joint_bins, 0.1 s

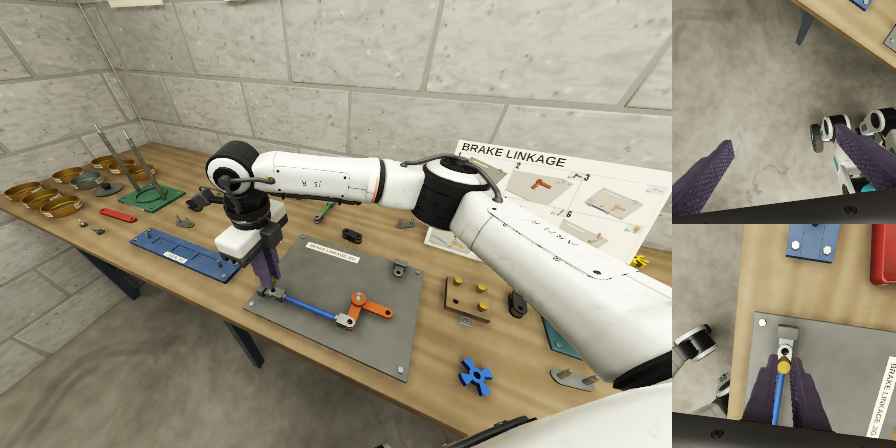R joints 86 6 -83 78 -95 96 22, 472 23 859, 0 0 -100, 76 -65 0, 16. L joints 138 75 -105 110 114 -115 39, 340 380 1057, 0 0 -100, 0 -100 0, 128. Torso joints 286. Base. Camera 151 -25 1264, 73 -22 -65, -29 -96 0

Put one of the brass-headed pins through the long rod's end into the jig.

126 128 127 127 127 126 128 0 128 128 128 128 128 128 128 255 128 128 128 128
